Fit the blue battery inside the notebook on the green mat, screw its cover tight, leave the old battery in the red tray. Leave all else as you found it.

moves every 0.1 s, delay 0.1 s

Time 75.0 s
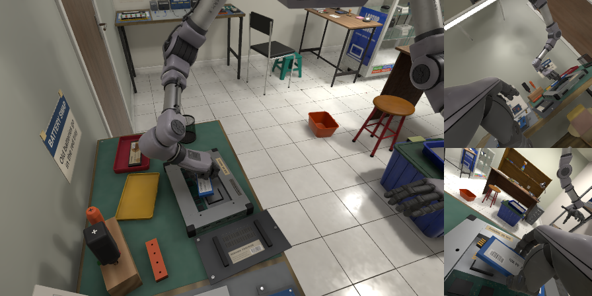C541 R480653391509599506596490526042t514518624i523575625m505575625r488542556l472540552e464573449 L609630345432573492573568509096t515512623i526395624m505394625r484394622l460398603e643571413

R508504501501486499500
R505510502501492500500
R503511502
R501506501500499500500
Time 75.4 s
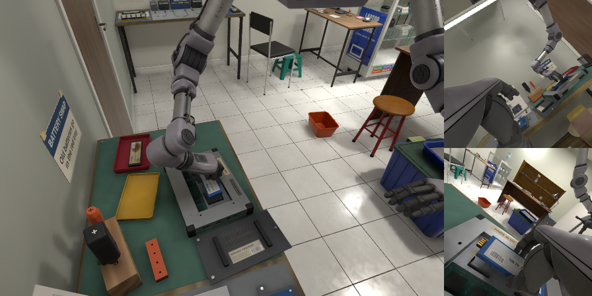C541 R483656391509599508592489539042t514518624i523575625m505575625r488542556l472540552e470577446 L610630345432573492573568509096t515512623i526395624m505394625r484394622l460398603e643571413

hold
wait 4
R499500500
hold
hold
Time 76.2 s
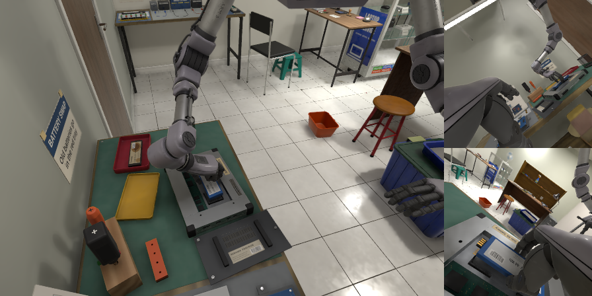C541 R483656392509599508591488539042t514518624i523575625m505575625r488542556l472540552e471577445 L610630345432573492573568509096t515512623i526395624m505394625r484394622l460398603e643571413

hold
R499502500
R499506501
R500507500
R500506500
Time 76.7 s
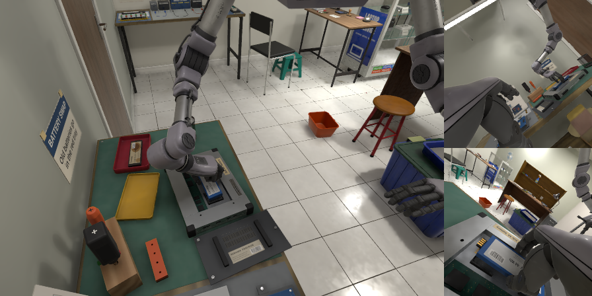C541 R482658392509599508591488539042t514518624i523575625m505575625r488542556l472540552e472578445 L609630345432573492573568509096t515512623i526395624m505394625r484394622l460398603e643571413

R500504499
R500503500500501500500
R500501499
R500500498
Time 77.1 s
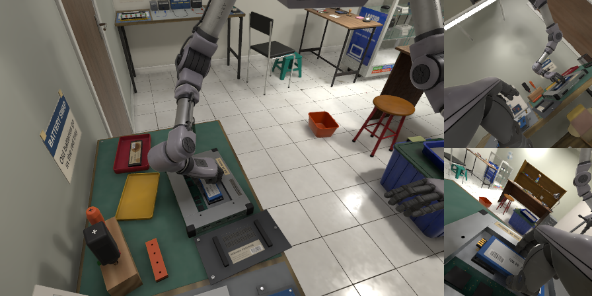C541 R482660392509599508592488539042t514518624i523575625m505575625r488542556l472540552e472578444 L610630345432573492573568509096t515512623i526395624m505394625r484394622l460398603e643571413

R501500498
R501500499499500499500
R500501500497500499500
R499501500497500499500
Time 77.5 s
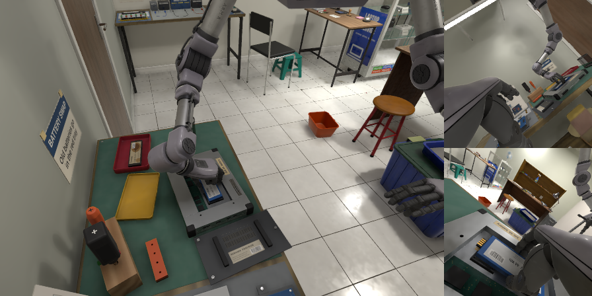C541 R483660391510599507592488538042t515518624i523575625m505575625r488542556l472540552e472578444 L609631345432573492573568509096t515512623i526395624m505394625r484394622l460398603e643571413

R499500500498500499500
R498500499
R498500499499500500500
R499500499498500502500
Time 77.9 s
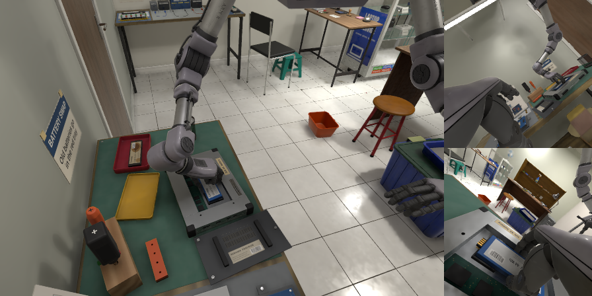C541 R482661391511599505591488539042t514518624i523575625m505575625r488542556l472540552e472578444 L609630345432573492573568509096t515512623i526395624m505394625r484394622l460398603e643571413

R500501500498500504500
R501502501498500506500
R501502501498500506500
R501503501498500504500t505534490r500501499l500501499
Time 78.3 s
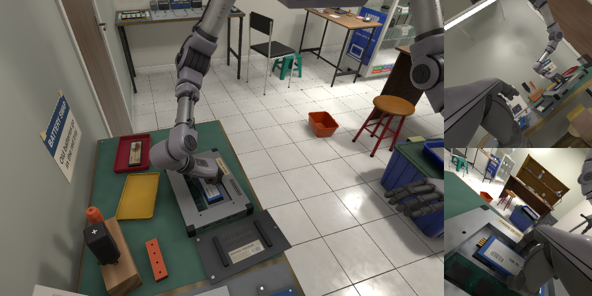C541 R482661391504600502592495539042t514519624i523575625m505575625r488542556l472540552e472578448 L610630345432573492573568509096t515512623i526395624m505394625r484394622l460398603e643571413

R501503500499500502500
R500503500
hold
hold
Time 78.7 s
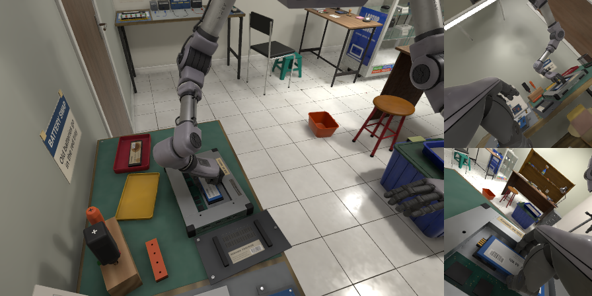C541 R482662391503600500592498540042t515519624i523575625m505575625r488543556l472541551e473579448 L609630345432573492573568509096t515512623i526395624m505394625r484394622l460398603e643571413

R501503501
hold
Rt503526493i499486497m500487496
R500501501t501509499i500495500m500496499
R500500500500500500500t500499500i500501500m500501500
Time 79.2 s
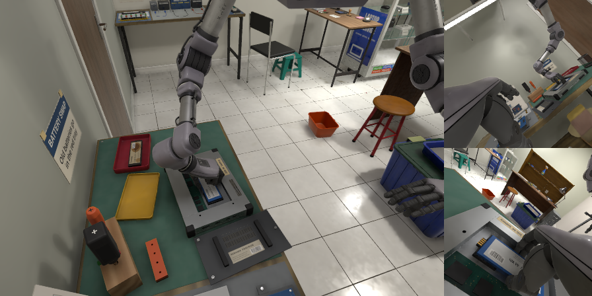C541 R482662391503600500592497539043t515518624i523576626m505575626r488543556l472541551e473579448 L609630344432573492573568508096t515512623i526395624m505394625r484394622l460398603e643571413

R500499500
Ri500501500m500501500
Rt500500499m500501500
Rt500498500i500503500m500503500
R500499500t500494500i501506500m500507500r500499503l500499502
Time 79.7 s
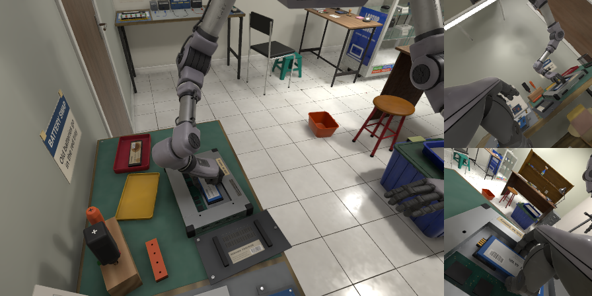C541 R482661391503600500592497540047t515516624i523578626m505577626r488543556l472541551e472578448 L609630345432573492573568509096t515512623i526395624m505394625r484394622l460398603e643571413

R500497500t500496500m500507499r500497506l501498505
R501491501t500499500i500501500m500506499r500497507l501497505
R501482501i500498499m500502499r500499506l500498505
R500472500500502500500i500497500m500498500r500500504l500499504
